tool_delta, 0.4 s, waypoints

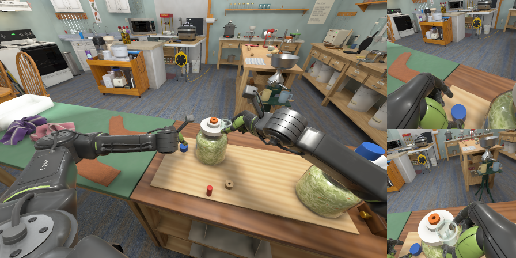R 118 315 401, -62 71 35, 51 1 86, 18, tips 14 24 124, 15 69 125, 6 45 63, -10 42 56, -22 41 51. L -54 444 476, 41 83 39, 59 8 -80, 29, tips 15 -16 124, 15 -77 126, 7 -44 74, -10 -40 66, -21 -39 59. Base. Camera 559, 0 63 78, 100 0 0

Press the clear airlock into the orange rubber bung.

R558538516488501509485t501512498i502488497m500500500r500500500l500500500 L473479534497503488499t500500500m500500500r500500500l500500500 B500500500
